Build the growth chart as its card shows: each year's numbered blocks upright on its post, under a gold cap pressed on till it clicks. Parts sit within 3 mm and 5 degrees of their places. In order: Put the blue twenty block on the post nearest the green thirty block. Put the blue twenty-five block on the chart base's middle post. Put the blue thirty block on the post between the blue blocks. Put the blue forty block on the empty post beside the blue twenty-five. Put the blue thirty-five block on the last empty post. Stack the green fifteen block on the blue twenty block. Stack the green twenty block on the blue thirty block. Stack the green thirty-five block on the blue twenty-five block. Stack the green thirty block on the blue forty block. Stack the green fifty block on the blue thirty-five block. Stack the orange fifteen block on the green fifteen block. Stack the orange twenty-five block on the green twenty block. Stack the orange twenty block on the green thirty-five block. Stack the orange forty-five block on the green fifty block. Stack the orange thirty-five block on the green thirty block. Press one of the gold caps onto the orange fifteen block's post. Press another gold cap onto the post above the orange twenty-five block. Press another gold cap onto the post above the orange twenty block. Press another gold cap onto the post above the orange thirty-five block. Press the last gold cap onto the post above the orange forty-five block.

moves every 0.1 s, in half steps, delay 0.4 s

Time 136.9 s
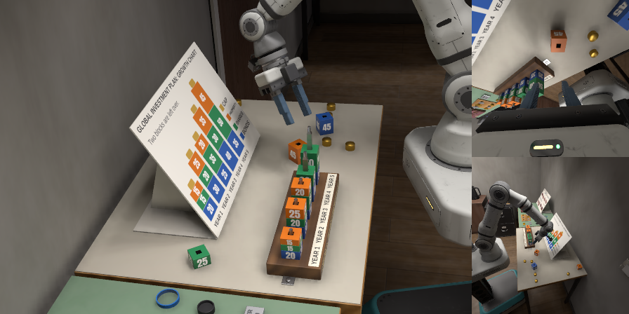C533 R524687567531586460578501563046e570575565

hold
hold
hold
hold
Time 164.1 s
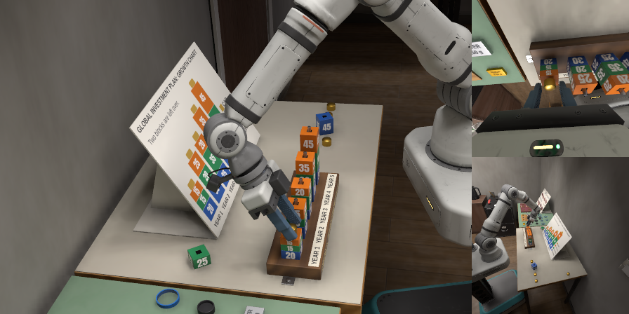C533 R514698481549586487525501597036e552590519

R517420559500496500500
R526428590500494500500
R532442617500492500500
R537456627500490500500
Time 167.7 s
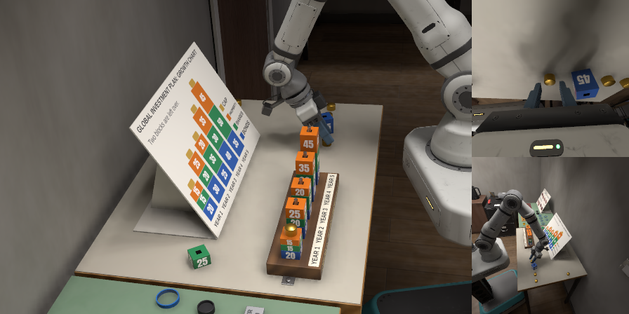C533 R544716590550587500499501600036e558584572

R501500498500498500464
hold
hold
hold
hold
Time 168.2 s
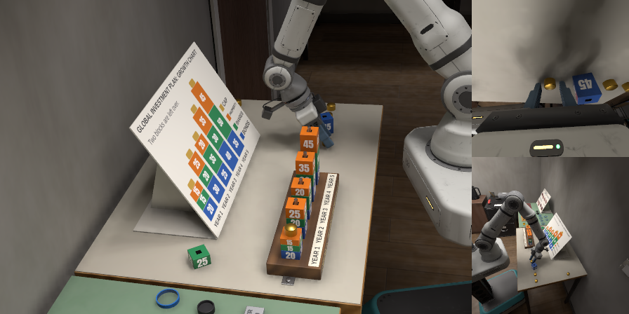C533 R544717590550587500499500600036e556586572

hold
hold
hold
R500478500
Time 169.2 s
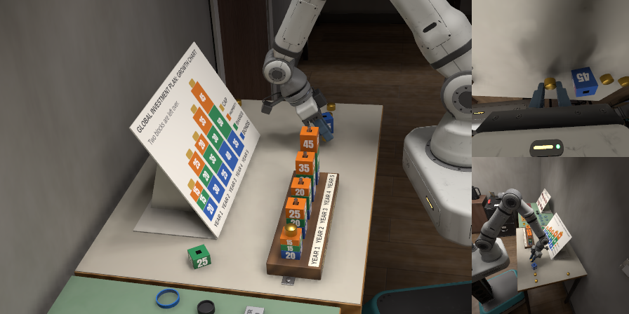C533 R544712590550587500498500600023e559583571

R473404403499508497500
R469422386499510497500
R464440375498512499500
R461458368498512499500
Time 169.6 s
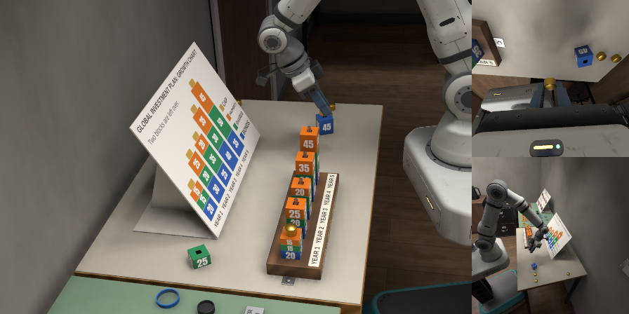C533 R542688581549587499501500600023e573573562

R461472363498512499500
R461486361498512499500
R460496361498512499500
R460508361498512499500
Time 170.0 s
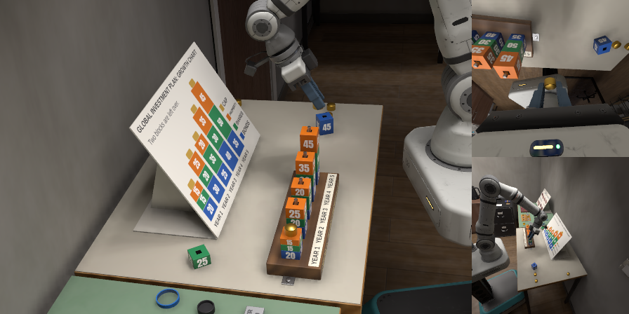C533 R535674558549587496507500600023e581569552

R460520361498512499500
R461532363497512501500
R463540368497512501500
R469550390497510501500
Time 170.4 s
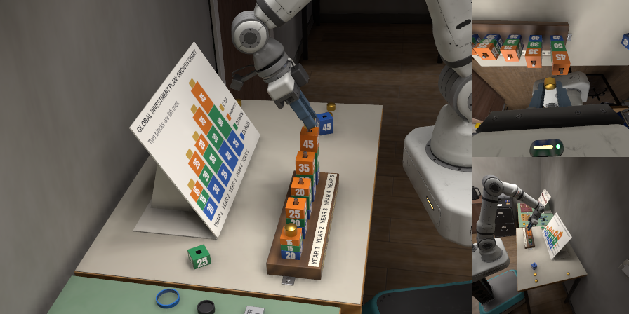C533 R528671531549587493515500599023e578570544

R476556415500508500500
R485550451
R494538478
R498524495
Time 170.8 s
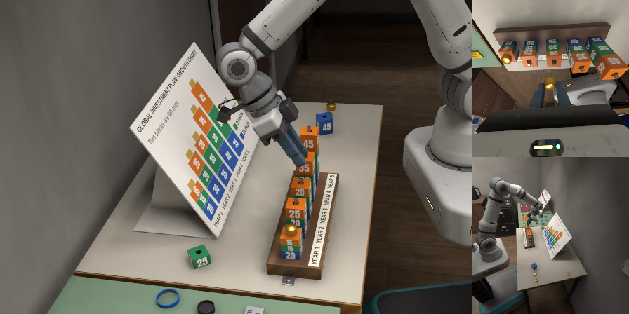C533 R520677505549587489522501598023e568576535

R500514500
hold
hold
hold
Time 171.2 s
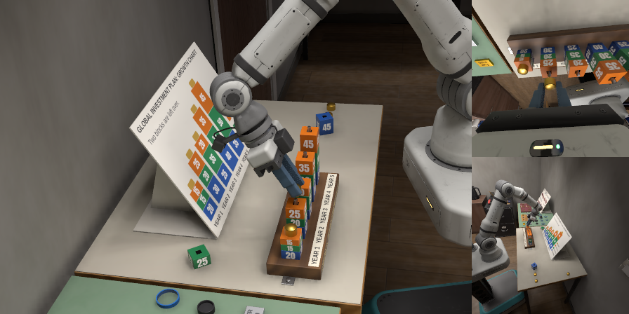C533 R518686496548587487524501597023e560581529

hold
R500502500
hold
R500506500
R500508500
R500510500
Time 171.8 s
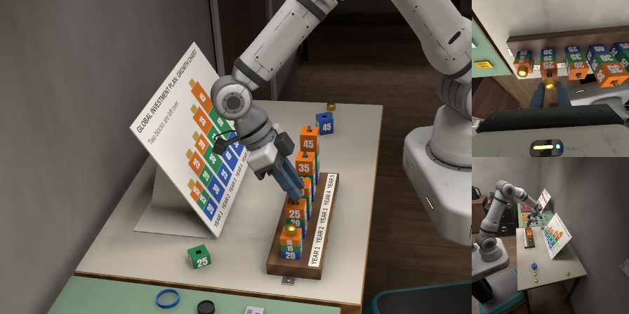C533 R518687496548587487524501597023e560582528

R500510500
R502510501
R500512500
R500510500
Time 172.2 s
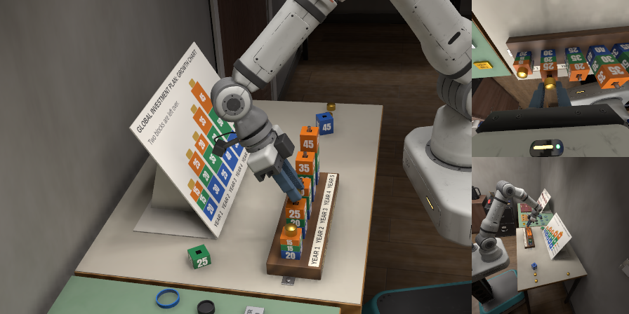C533 R518688496548587487524501597023e559582528

R500510500
R500510500
R500512500
hold
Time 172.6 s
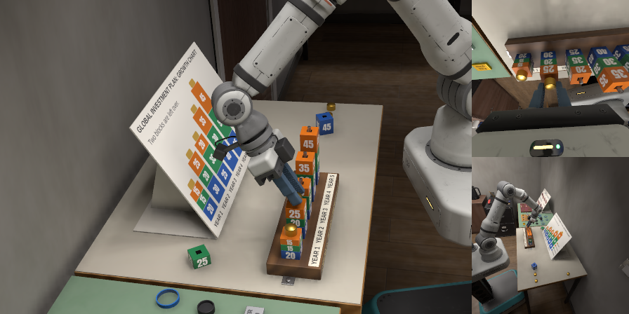C533 R518690496548587487524501597023e558583528

hold
R500506500
R500502500499500502515
R500502500499500502513
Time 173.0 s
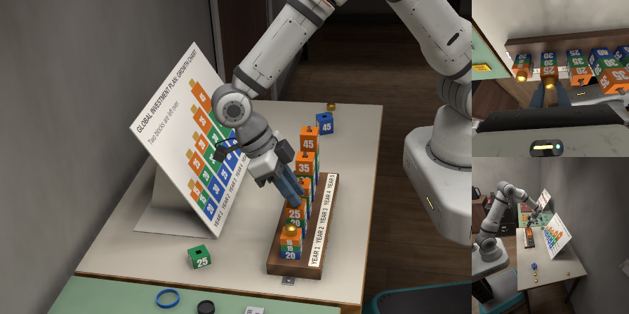C533 R518691496549586487524501597023e557583528

hold
hold
hold
hold
R500496500
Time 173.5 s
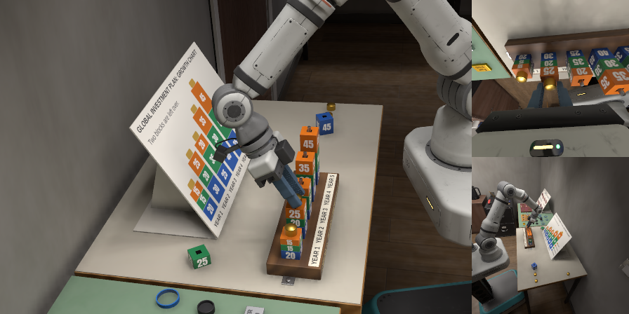C533 R518691496548587487524501597031e558583528

R500480500
R501458503
R503434514
R508420529
R515422560
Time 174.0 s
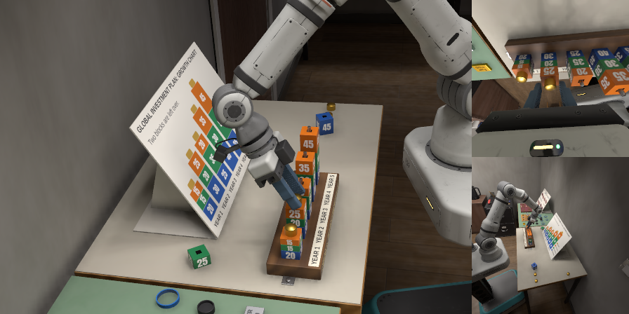C533 R518691496548587487524501597036e558583528

R524434590
R531456614
R533474626501500498500
R533490630
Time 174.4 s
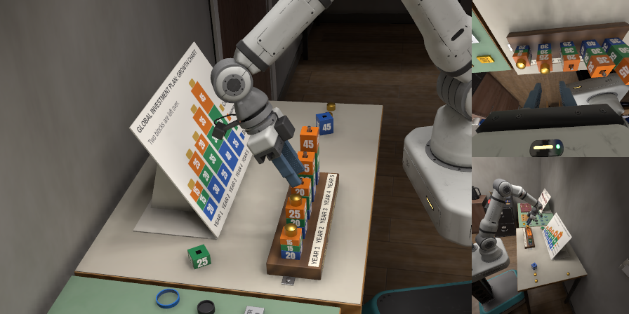C533 R518678500548587487524501597036e564579531

R535500633
R534510635
R534516635
R533522632
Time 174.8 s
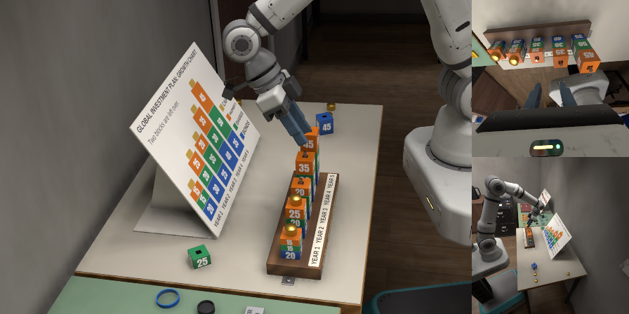C533 R524670522548587486525502597036e574572540

R535526633
R533530630
R533534630
R532538629
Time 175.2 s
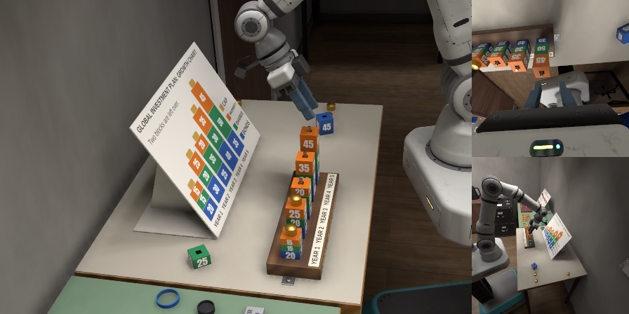C533 R531672549548587486525502597036e579570549

R532542629
R532546628
R531552625
R530558622
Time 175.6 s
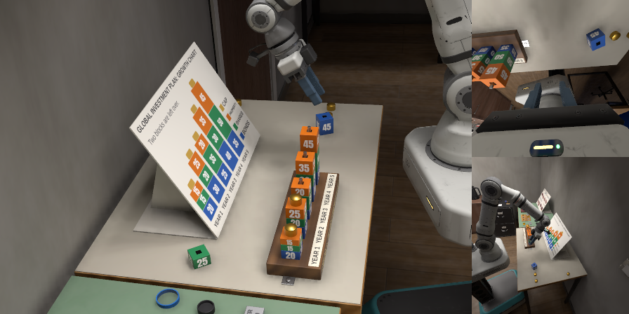C533 R538677574548587486525502597036e579570558

R529564620
R527570608
R523574591
R514568562
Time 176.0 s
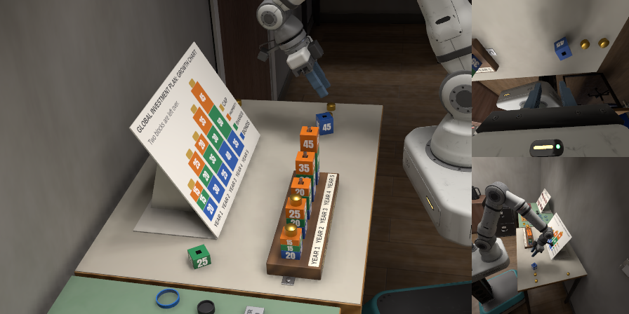C533 R544687599548587486525501597036e575574569

R506556533
R502538512
R501524503
hold
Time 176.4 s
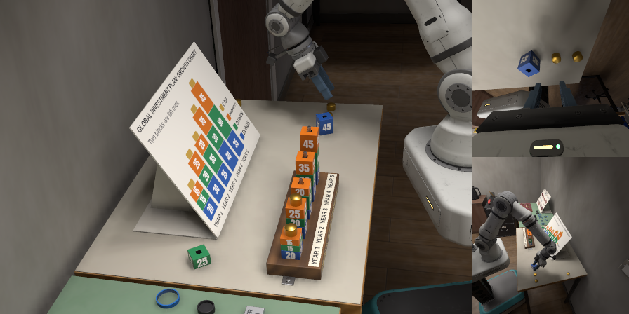C533 R549700619548587486525501597036e570582584

hold
hold
R500518500
R499536502
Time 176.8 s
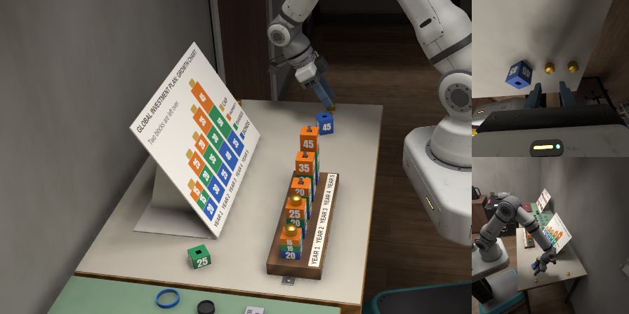C533 R549707622548587487525501597036e566586589

R499548502
R499546502
R500534500
R500520500
R500508500
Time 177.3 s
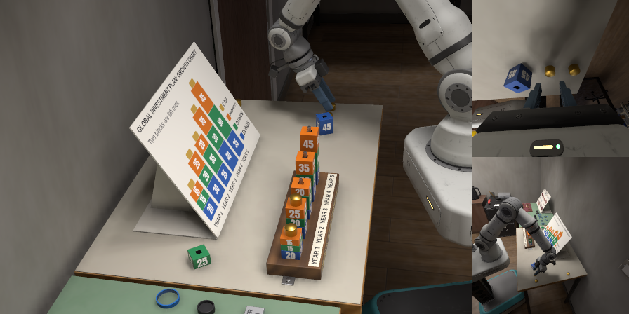C533 R549710622548587487525501597036e565588591

hold
hold
R500500500500500500464
hold
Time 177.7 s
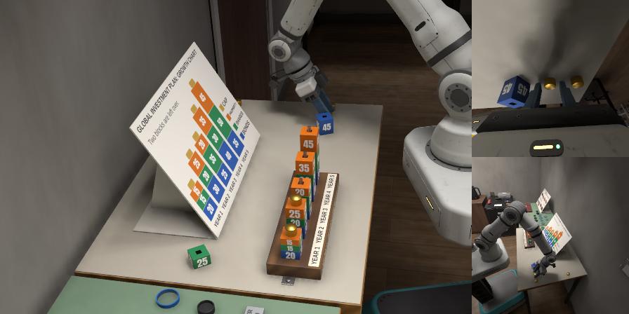C533 R549717622548587487525500597036e562592594

hold
hold
hold
hold
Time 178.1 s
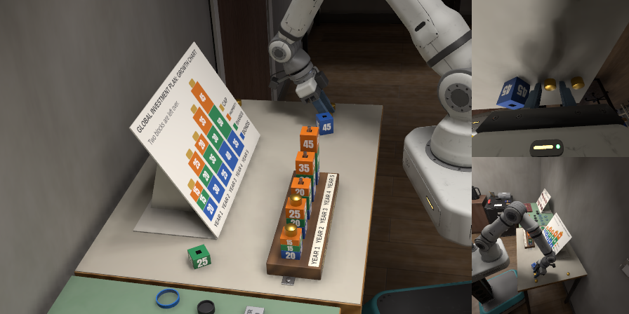C533 R549718622548587487525500597031e561592594

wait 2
R500478500
R499454497
R498418488
R495394474
R488382450
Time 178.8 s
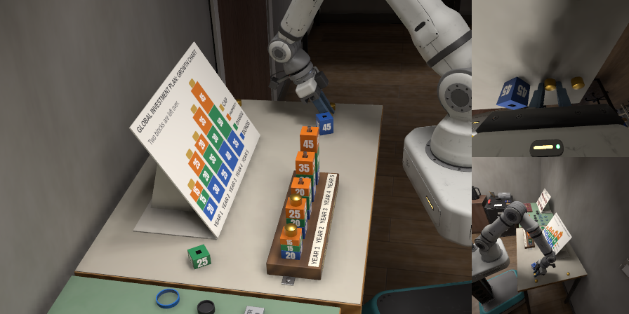C533 R549718622548587487525500597023e561592594

R481388425
R476402404
R474416390
R471432380
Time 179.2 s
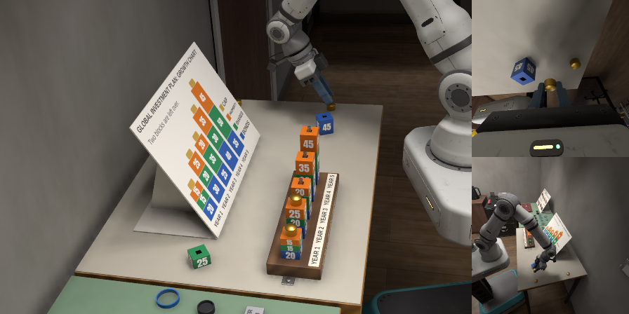C533 R548701619548587488524500597023e568584587

R467442374
R465454367
R465464363
R465474363
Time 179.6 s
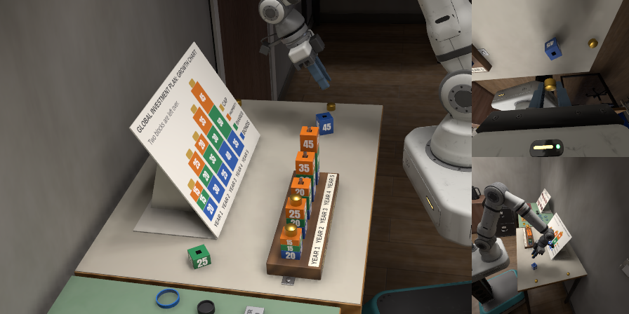C533 R544682600548587488524500597023e576574571

R465480363
R464486360
R464494360
R464504360
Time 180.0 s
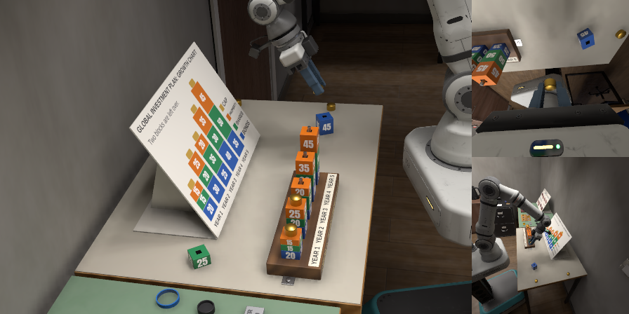C533 R537673573548587488524500597023e581570559

R464512360
R463522362
R465534367
R470548388
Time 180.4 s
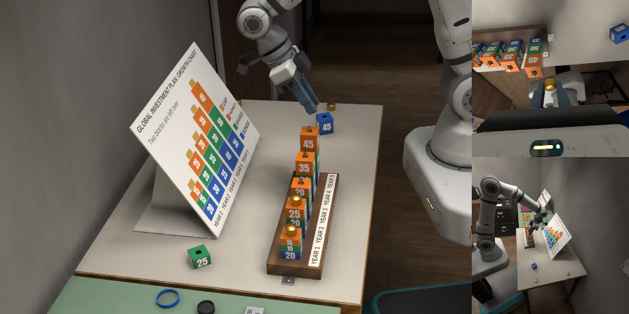C533 R531671546548587488524500597023e580570550

R478558416
R487552454
R493540480
R498524495
